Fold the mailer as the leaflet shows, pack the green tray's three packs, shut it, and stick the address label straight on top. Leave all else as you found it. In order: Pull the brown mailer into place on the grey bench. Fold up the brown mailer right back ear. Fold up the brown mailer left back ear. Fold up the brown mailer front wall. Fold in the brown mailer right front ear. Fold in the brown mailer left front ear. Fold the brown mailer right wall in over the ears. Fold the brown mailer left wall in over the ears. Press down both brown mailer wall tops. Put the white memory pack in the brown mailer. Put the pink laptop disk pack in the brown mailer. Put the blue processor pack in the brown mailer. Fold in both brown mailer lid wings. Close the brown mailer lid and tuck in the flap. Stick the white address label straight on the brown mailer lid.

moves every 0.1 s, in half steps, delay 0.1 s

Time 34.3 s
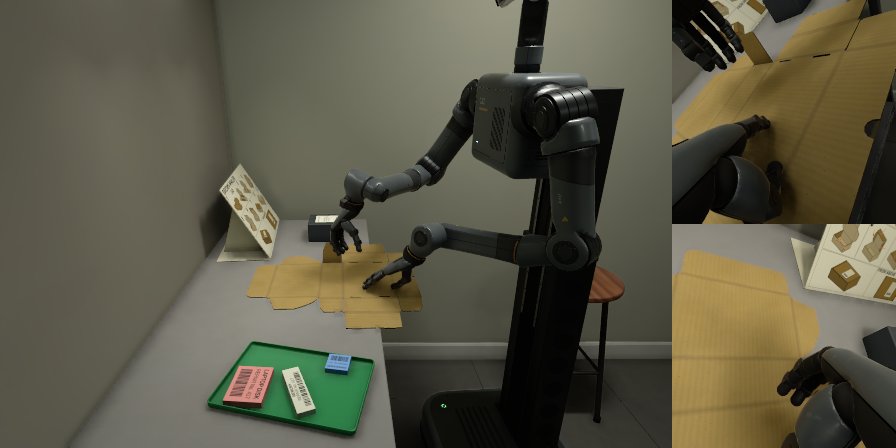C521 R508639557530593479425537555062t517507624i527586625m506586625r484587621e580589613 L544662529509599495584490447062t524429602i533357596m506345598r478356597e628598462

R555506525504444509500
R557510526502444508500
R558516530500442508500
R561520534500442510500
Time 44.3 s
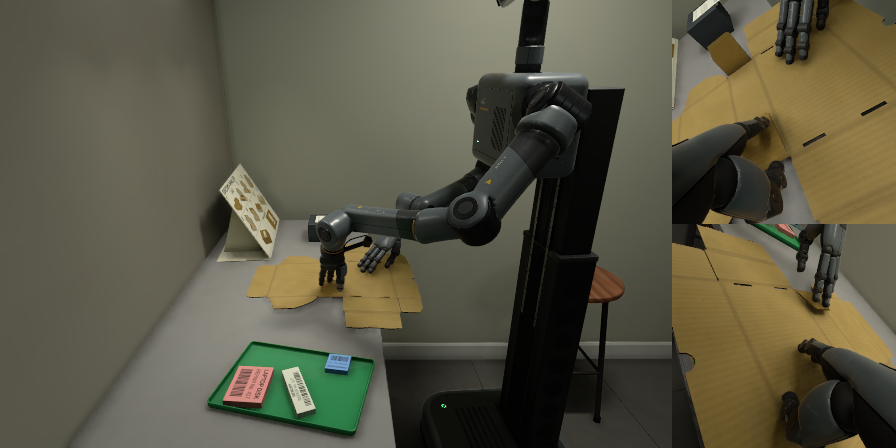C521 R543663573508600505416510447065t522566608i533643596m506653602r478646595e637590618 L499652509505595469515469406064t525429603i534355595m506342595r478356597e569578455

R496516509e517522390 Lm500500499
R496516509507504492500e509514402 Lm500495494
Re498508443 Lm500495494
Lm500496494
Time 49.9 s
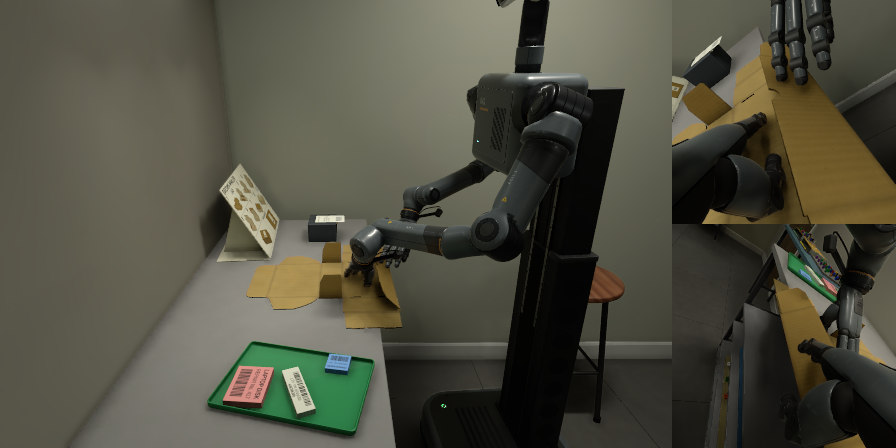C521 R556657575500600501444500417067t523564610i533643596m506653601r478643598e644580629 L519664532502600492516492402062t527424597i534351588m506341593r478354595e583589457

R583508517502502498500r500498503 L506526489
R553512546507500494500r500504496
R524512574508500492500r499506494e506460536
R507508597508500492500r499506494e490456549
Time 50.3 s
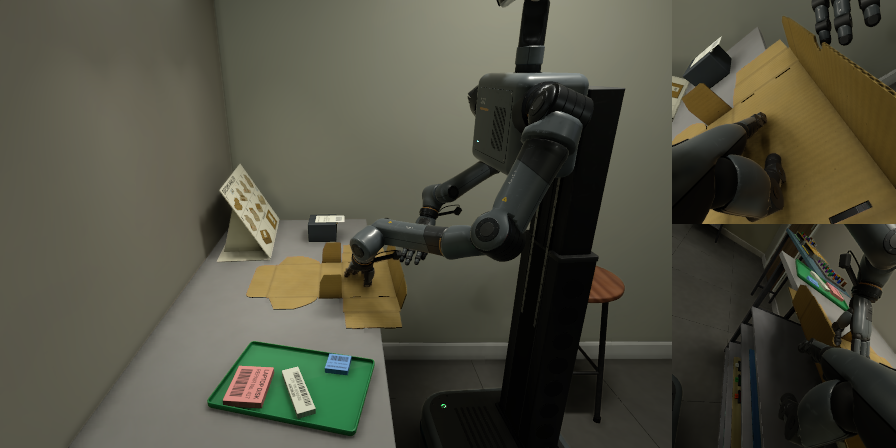C521 R573657580500600502443501418067t523564610i533643596m506653601r479639603e656570631 L519664532502600492516491402062t527424597i534351588m506341593r478354595e583589457

R499506607508500492500e481452553
R495502608510500492500
R488498595514500489500r500501499
R476494577518500488500r500501498 L505526487
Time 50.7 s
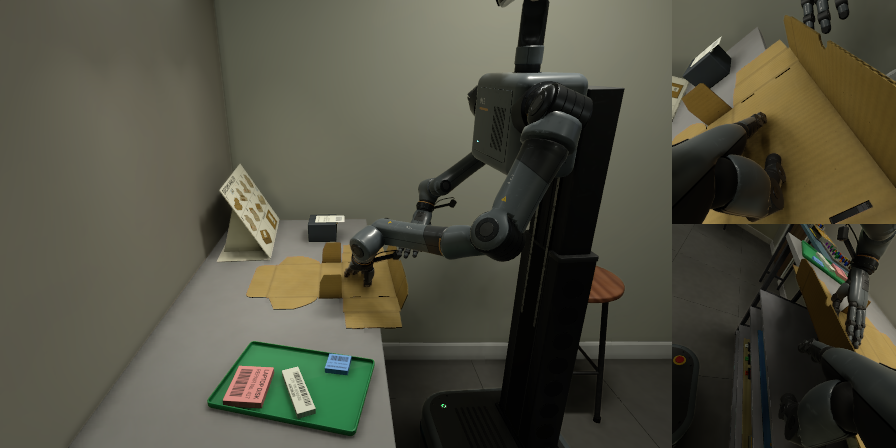C521 R574658602506600508443510419067t523564610i533643596m506653601r478645597e653560642 L519664532502600492516491402062t527424597i534351588m506341593r478354595e583588457

R453492549514498491500
R431494523509498494500r500502497
R420492507503488497500r500504495
R419488505502474498500e421518523
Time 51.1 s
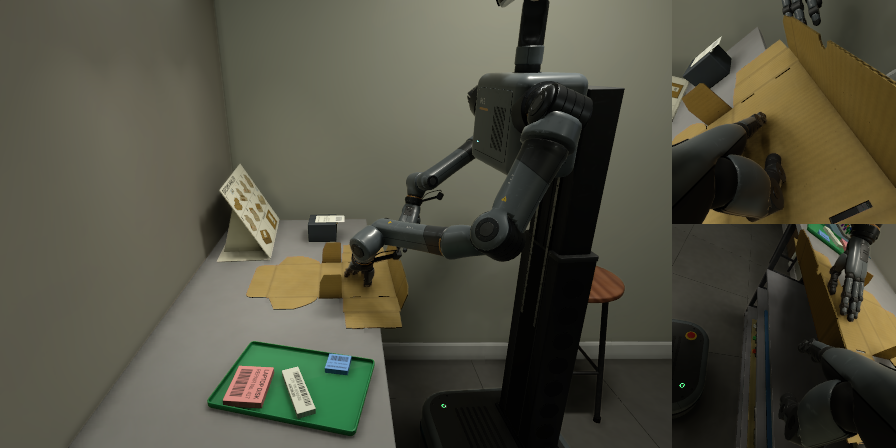C521 R566657614512598517445521419067t523564610i533643596m506653601r478643599e644560647 L519664532502600492516491402062t527424597i534351588m506341593r478354595e583588457

R417488506500466500500
R416494502498466500500r500504495
R416498498496468501500r500504494
R415500494496468501500
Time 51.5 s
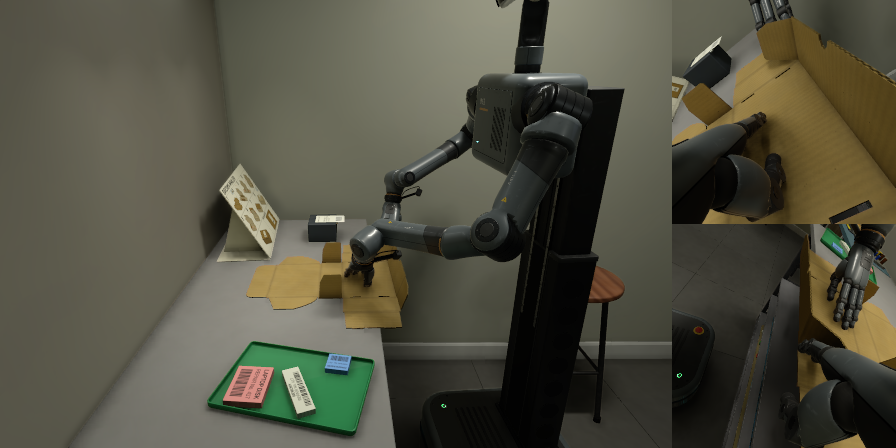C521 R549654615508598519464521409067t523564610i533643596m506653601r478647594e626563652 L519664532502600492516491402062t527424597i534351588m506341593r478354595e583589457

R421502485494470501500r500504494
R430504472490472502500m500501499r500501499
R452508457488476503500m500502498r500498502
R473512440486480501500m500502497r500496505
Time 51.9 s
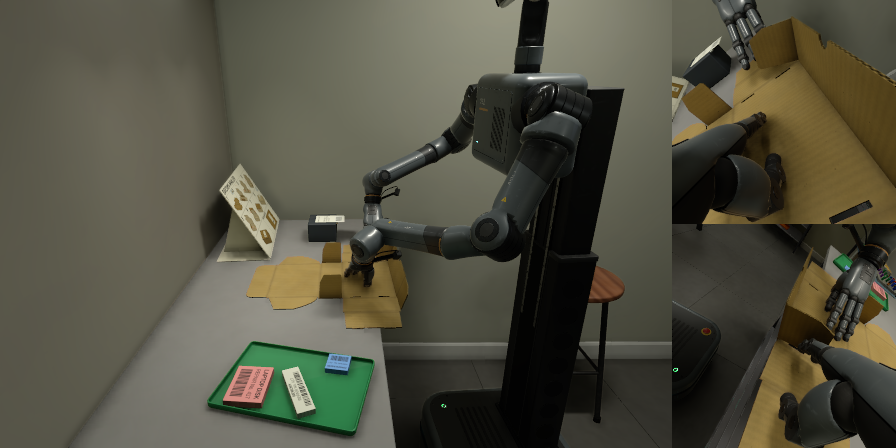C521 R532655611503599516485516402066t523564610i533643596m506652602r477650589e609569649 L519664532502600492516492402062t527424597i534351588m506341593r478354595e583589457

R494514436488486501500m500502497r501495506
R510514441492492500500
R522512452m500500501
R531510465m500499502
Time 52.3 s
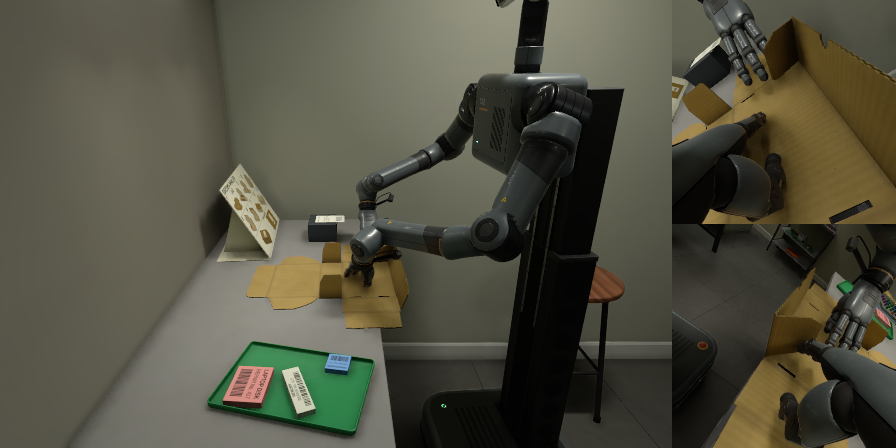C521 R530657598501600508497508400067t523564610i533642597m506654599r478645596e604574645 L519664532502600492516492402062t527424597i534351588m506341593r478354595e583589457

R526508478i500500501
R512504491
hold
Ri500500499
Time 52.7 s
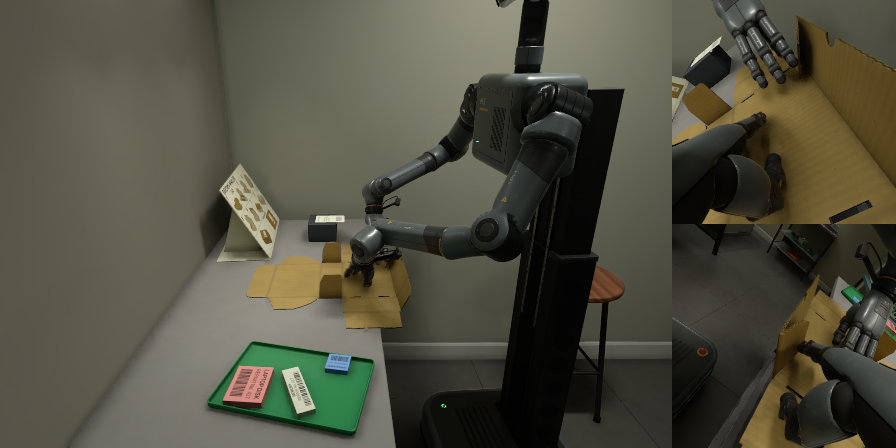C521 R535658593501600507497507400067t523564610i533643597m506653601r478644596e607575645 L519664532502600492516492402062t527424597i534351588m506341593r478354595e583589457

Ri500504495
R496502501500500500500
hold
R480498504i500504495
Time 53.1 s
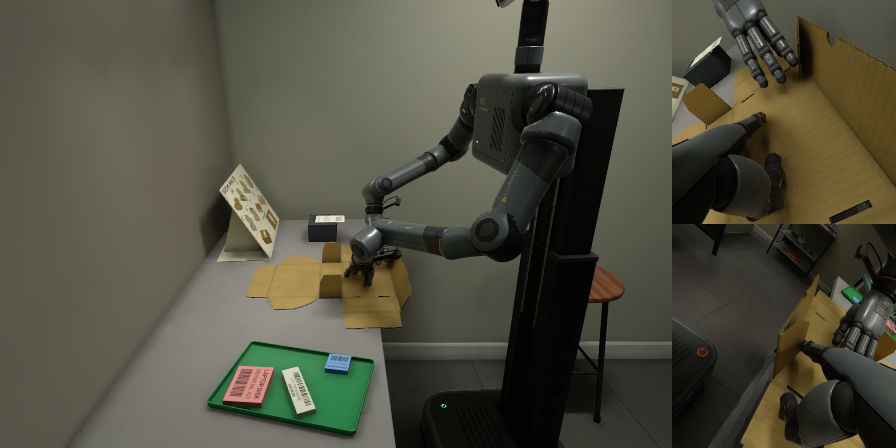C521 R535658593501600507496507400068t523564610i534645594m506653601r478644596e607575645 L519664532502600492516492402062t527424597i534351588m506341593r478354595e583589457

R455494512i500503495
R446474516500502500500i500503495 L504526489
R454444514500504500500i500502497
R473426508502512500500i500500499
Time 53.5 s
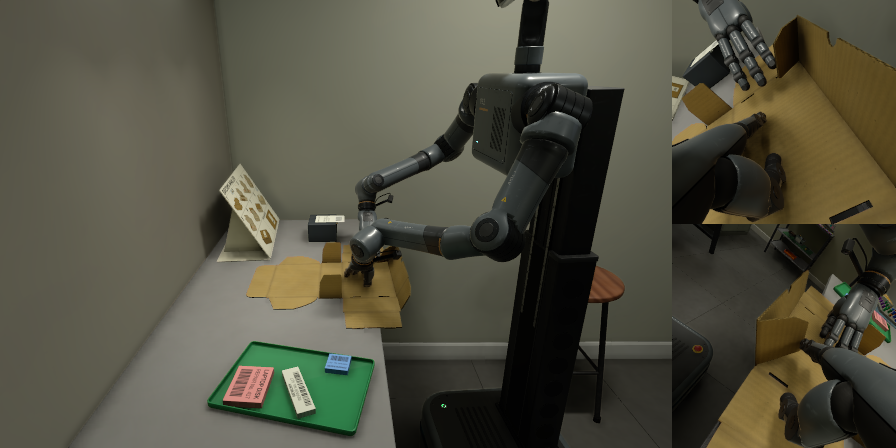C521 R527654596501600507495507400069t523564610i534647592m506653601r478644596e603575644 L519664532502600492516492402062t528424597i534351588m506341593r478354595e583589457

R491426498502522500500i500499501
R504446481505530497500i500498502 L504510491
R512468461509534496500i500501499 L505486497
R516486443511536495500 L506454490t497504506i499504506r500502503
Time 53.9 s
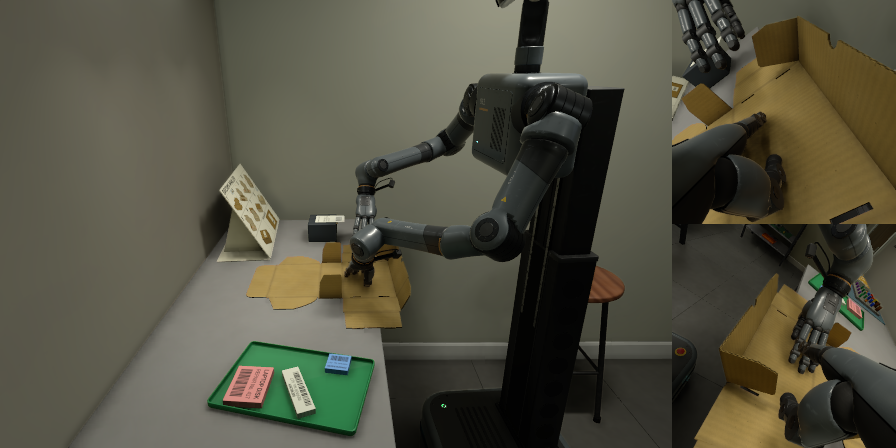C521 R526640594503599510478511403067t523564610i533644596m506653601r478644596e605570648 L519663532502600491516490402063t527426600i534351588m506342595r478355596e583589457

R518490433511536495500i500502497 L505422478493496497500t497501502m500506507r500501501
R518492424510536498500i500499500e507540466 L511412459498492500500t498500500m500503503r500499498
R515496419510534498500i500498502e504550454 L521422436500490502500m500501501r500499498
R508522423502530502500i500498503e503552448 L539440426502486502500t501500500m500499499
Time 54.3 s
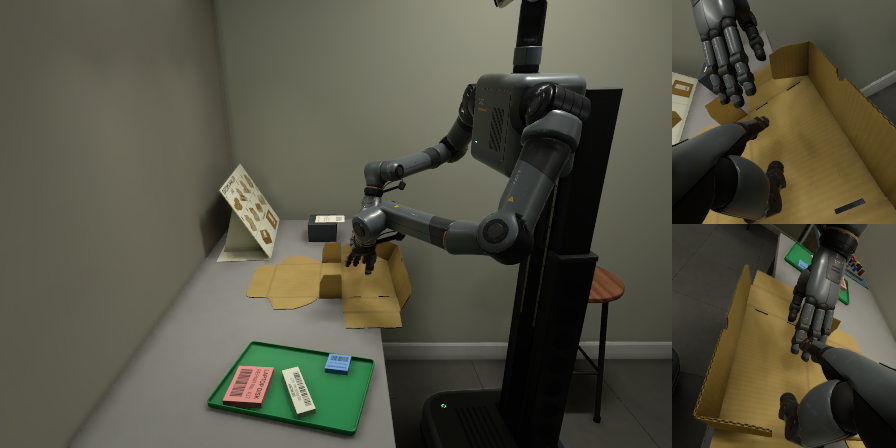C521 R530639580510598517454519413068t523564610i534645594m506653601r478644596e607575644 L521648525503599488520488403060t524429604i534355595m506348603r478357598e585587450

R498558433495522505500e509548449 L556456430504482499500r500499499
R496590454489510506500 L572470437504480499500
R497606478486498509500i500499500 L587480446502478500500
R498600498488494509500i500501498 L596488452502480500500
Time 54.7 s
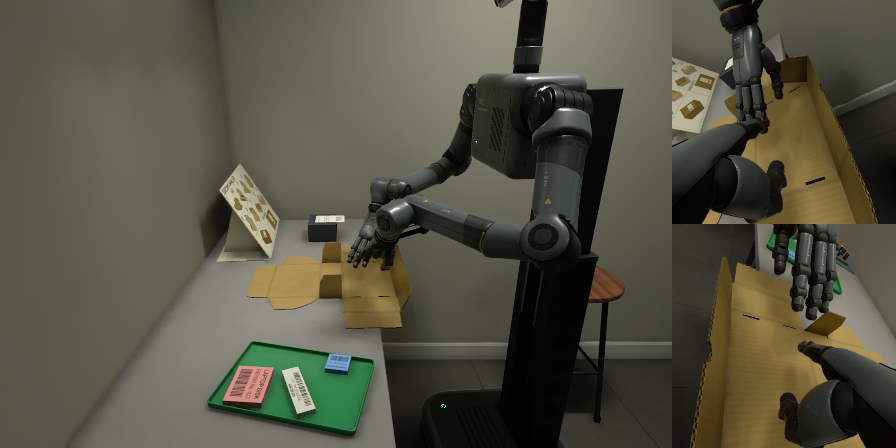C521 R529652567509599512443515419067t523564610i533643596m506653601r478644596e608585634 L533639511504600492533491406061t525429604i534356595m506347602r478356597e601584435

R500576510493496508500i500500499 L598490460502482502500
R501556512495498505500i500500501 L600496462500482502500
R505554515i500499501 L599506464500482500500
R505554511m500499501 L593518467500482498500
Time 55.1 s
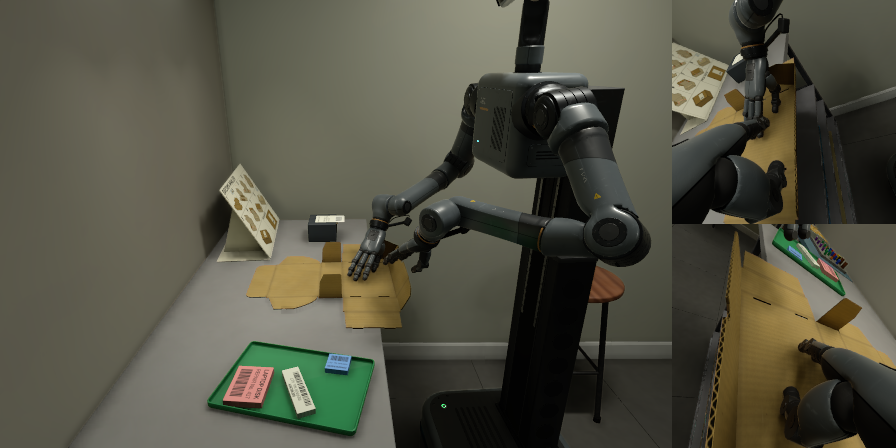C521 R529664568503600505444506417062t525570602i533644596m506654600r478644596e609587632 L555636503503600494546493412061t525429604i534356595m506347602r478356597e625578425

Ri500501499m500499501 L588530471500484498500
Ri501504495 L576546471497488497500
Rm500497504 L560564473497492495500
Ri500504495m500495506 L533570474495494495500
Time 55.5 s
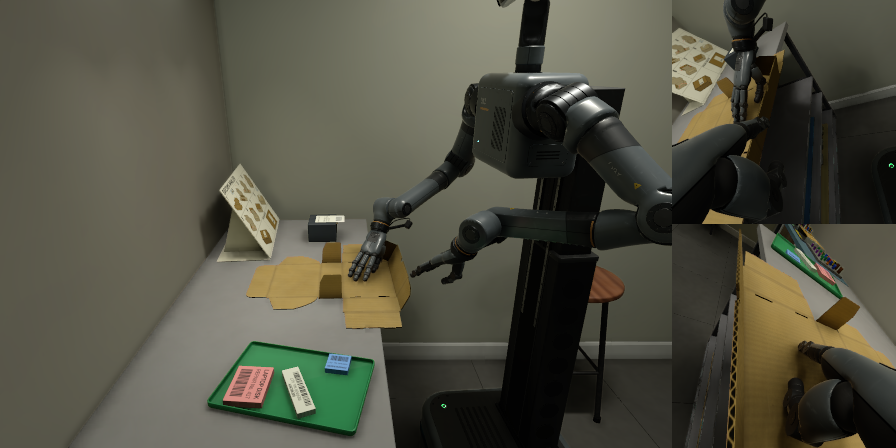C521 R529666569501600502445502417058t526576596i534645595m506656598r478644596e610586632 L574644497505600494556492417061t525429604i534356595m506347602r478356597e646569424

Ri500501498m500494507 L509566476490498494500
L496546482492500493500
R503534503 L492520490
Ri500501498m500497503
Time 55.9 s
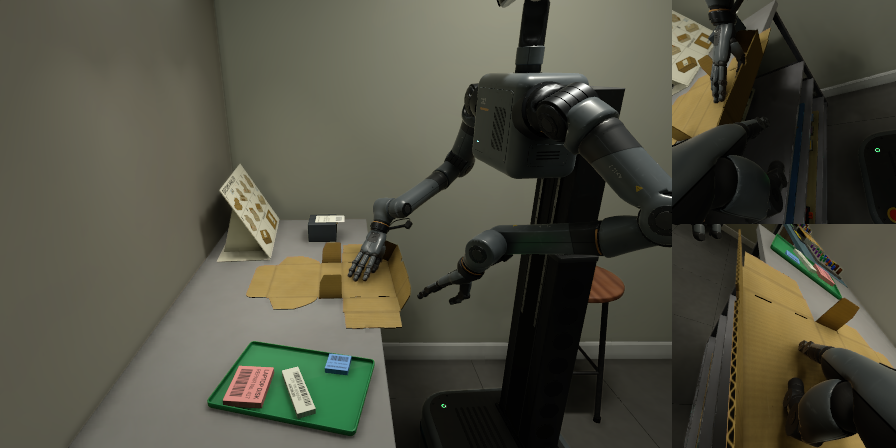C521 R529666568501600501445501417057t526576596i534644595m506655599r478644596e610586632 L578655493509599489557486419061t525429604i534356595m506347602r478356597e649570427

Rm500495505 L493502497
Rm500493508
Rm500491510 L479504498495500497500
Rm500492509 L458506495490500492500
Rm500492509 L435502494492502492500
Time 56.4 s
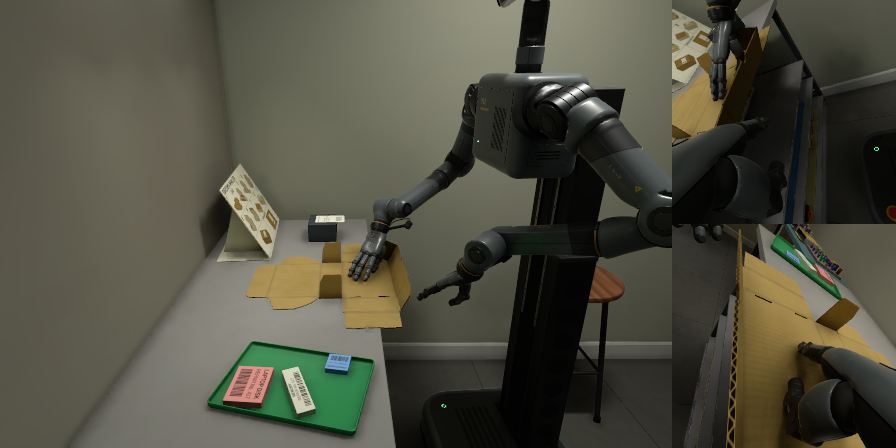C521 R529666568501600501445501417057t526576596i533643596m506655599r478644596e610586632 L576655492509599488557484419061t525429604i534356595m506347602r478356597e648571427

L421498493495506495500
L416490492497516497500e425520494
L420482491500526498500e419506485
L420482497502532500500
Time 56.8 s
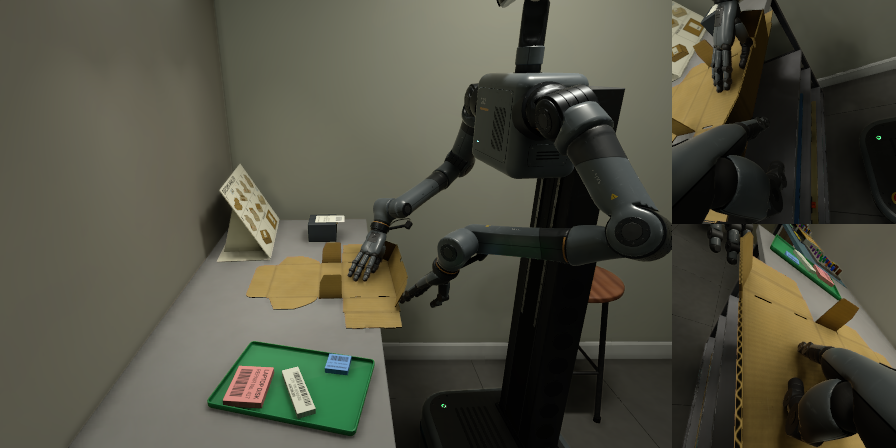C521 R529666568500600501445501417056t526576596i533643596m506654600r478644596e610586632 L563655491512598482551478417061t525429604i534356595m506347602r478356597e633577426

L417492504504534499500r500498498
L414498511504534501500
L414502517506532501500r500498498
L418504518508532500500m500498498
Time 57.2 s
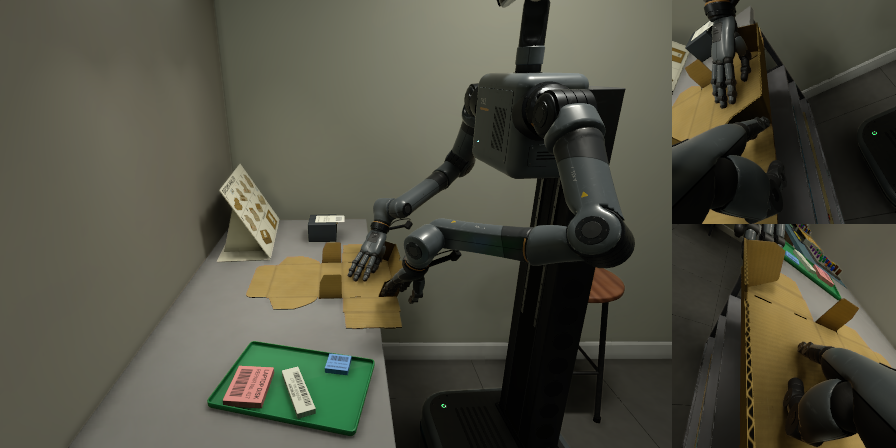C521 R529666568500600501444501417056t526576596i533643596m506654600r478644596e610586632 L546652491507598481529480406060t525429604i534356595m506348603r478355596e614577425

L426504518513530501500m500497496r500501501
L448508532513524501500m500496494
L472512549515518501500m500496494
L494516559513512501500
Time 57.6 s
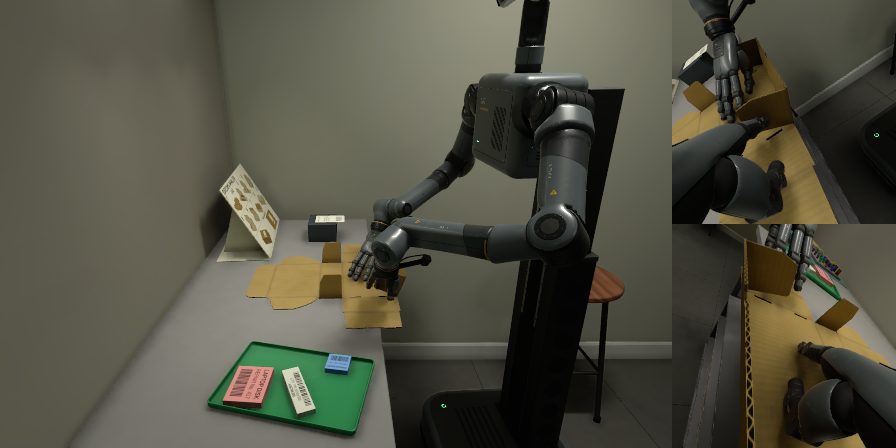C521 R529666568500600501445501417056t526576596i533643596m506654600r478644596e610586633 L532653497502599487508487401061t525429604i534356595m506347601r478355597e598578430

L508518556i501496495m500501501
L520516545502500500500m500503504
L528514533i500496495
L523512520i500497495m500502503
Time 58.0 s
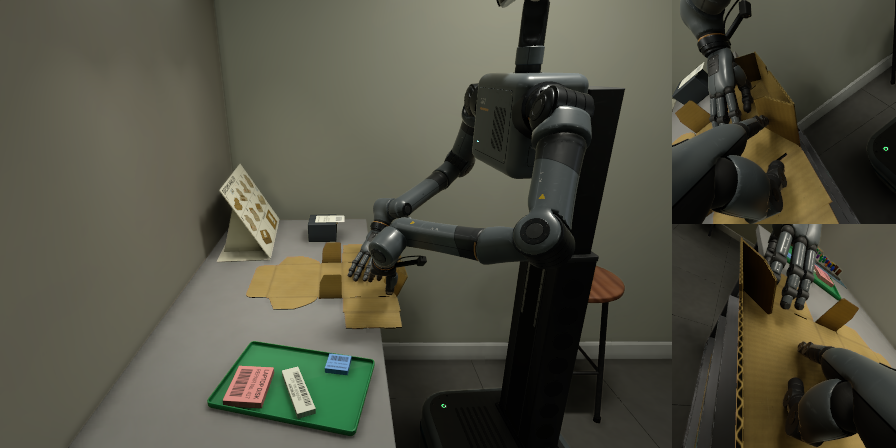C521 R529666568500600501445501417056t526576596i533643596m506654600r478644596e610586632 L534656508501600492502492400063t525429604i534354592m506345599r478356597e597582435

L508508507i500498497
Li500497496
L494502499i500497495
Li500498497
